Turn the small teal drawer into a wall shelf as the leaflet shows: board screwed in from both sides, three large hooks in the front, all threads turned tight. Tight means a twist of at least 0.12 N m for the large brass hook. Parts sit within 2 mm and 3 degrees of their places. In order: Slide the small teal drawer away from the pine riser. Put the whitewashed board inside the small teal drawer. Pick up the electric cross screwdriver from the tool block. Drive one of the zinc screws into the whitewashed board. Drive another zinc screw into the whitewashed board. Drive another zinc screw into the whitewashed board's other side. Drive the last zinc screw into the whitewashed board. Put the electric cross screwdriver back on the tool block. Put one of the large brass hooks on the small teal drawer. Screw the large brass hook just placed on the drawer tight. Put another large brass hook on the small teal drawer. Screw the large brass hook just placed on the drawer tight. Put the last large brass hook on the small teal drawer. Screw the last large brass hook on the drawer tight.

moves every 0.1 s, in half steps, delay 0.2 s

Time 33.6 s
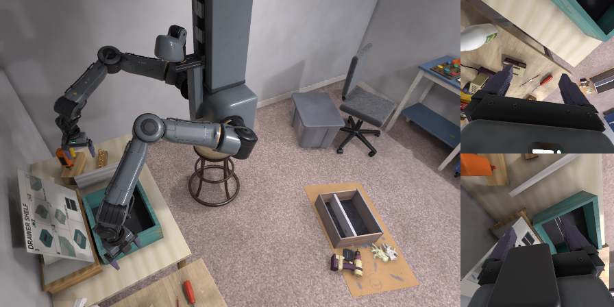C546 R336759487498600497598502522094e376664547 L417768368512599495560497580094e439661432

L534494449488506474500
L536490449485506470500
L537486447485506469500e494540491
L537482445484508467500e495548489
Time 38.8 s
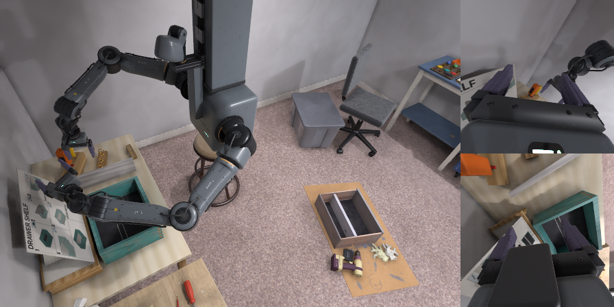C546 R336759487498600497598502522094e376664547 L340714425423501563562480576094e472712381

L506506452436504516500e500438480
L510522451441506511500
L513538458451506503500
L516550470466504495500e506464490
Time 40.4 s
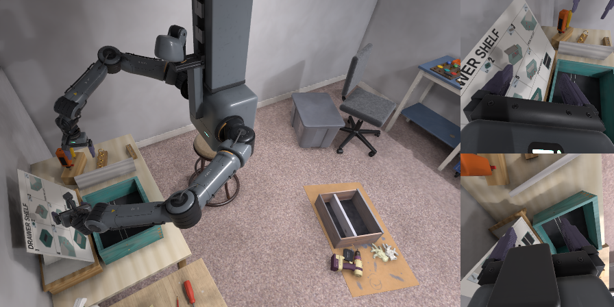C546 R336759487498600497598502522094e376664547 L353750407435554554573525563094e473691374

L509516496499498496500e504494499
L508512498499500496500e502502500
L506510499499500496500e500504500
Le498498500
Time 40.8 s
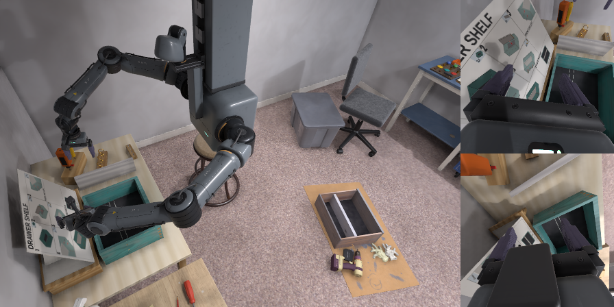C546 R336759487498600497598502522094e376664547 L356755406437557553574522564094e473690374

hold
hold
hold
hold
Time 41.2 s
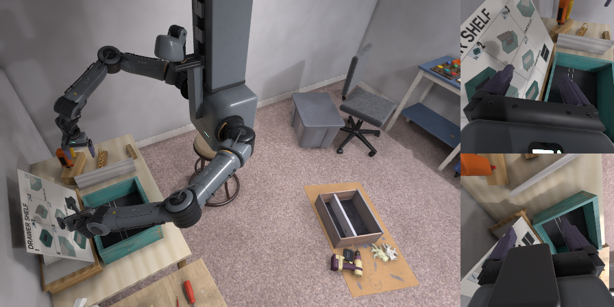C546 R336759487498600497598502522094e376664547 L356756406438558553574522564094e473690375

R513504495500512498460 L502512510497502497460
R528510490497530497460 L507528523494504491460
R547520481495550495460 L511550543492506481460
R562526474494566493500 L513566559488506474500
R574530471493578489463 L515578566485508470500
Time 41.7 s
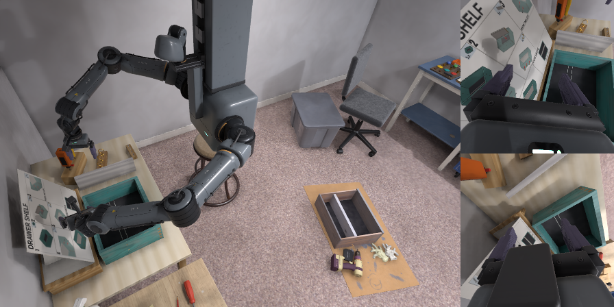C546 R339760486499600497599501511094e375665548 L357759408440561553576521562094e472690376

R579530468493584487500 L518584570483510469467
R579532468495584485500 L518580570483508471500
R581532468495584485500 L516570562486506474500
R581532468497586484500e497536503 L514552544489506480500
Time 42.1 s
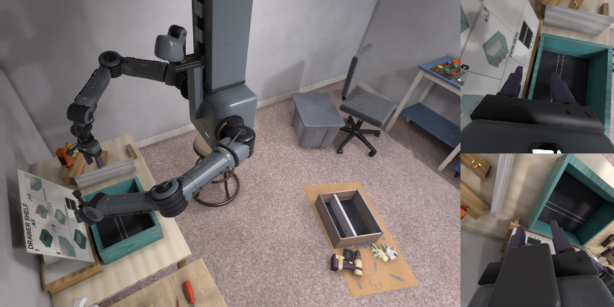C546 R355766479503600491589493455054e374673552 L360776422459577549583509555050e460691386

R581530468498586482500 L508534529493504487500
R580530466498584480500 L503524512497502495500
R579532468499584478500 L501526504
R581532468501584477500 L502532502
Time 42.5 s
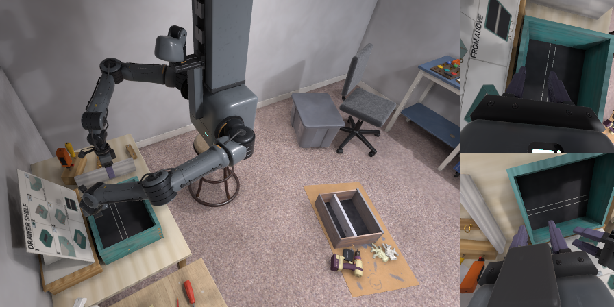C546 R373773472507599485541483411046e373682552 L363788433473586544586501551045e451694396

R581532468501584477500 L500536500
R581532468503584475500e505546485 L500532498
R579530468502582473500e506544482 L500526500
R575528469503578475500 L498514500
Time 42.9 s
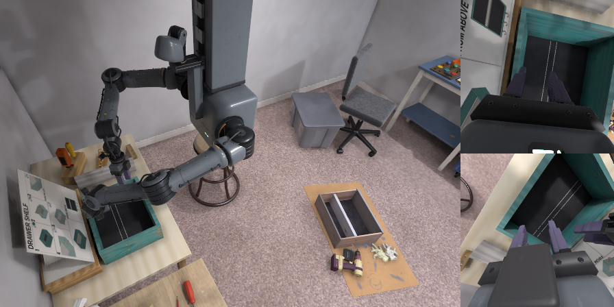C546 R391780464512597478476482405046e373693550 L363795433474586543586500551045e449698399

R570528474505570474500
R553520478503552479500
R534514486503534487500 L500498498
R515516495501518494500
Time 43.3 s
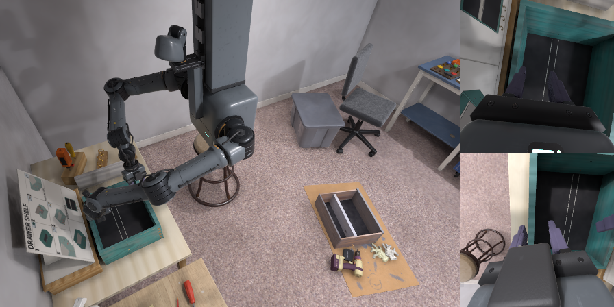C546 R408787458516595472424494435046e375704545 L363798434474586543586500551045e449700401

R504524499
R500532500500500500500
R500534500
R500532500
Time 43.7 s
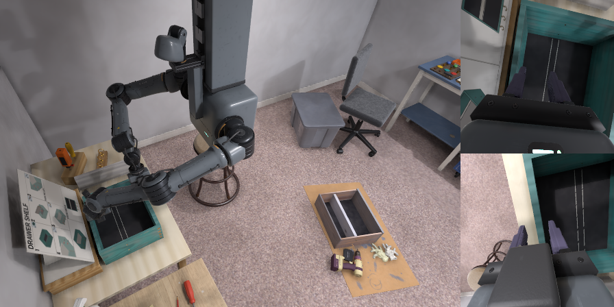C546 R412791456518594470414500449046e376709544 L363798433474586543586500551045e449700401

R500526500
R498514500
hold
hold
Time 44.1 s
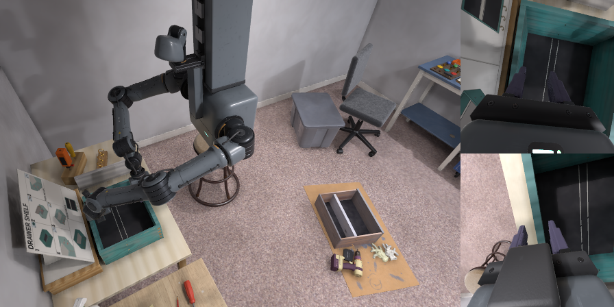C546 R412798456518594471414500449046e378713544 L363798433474586543586500551045e449700401

hold
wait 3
R500508500 L500502500500500498500
R500520500 L498504500
R500532500e505510493 L498506500
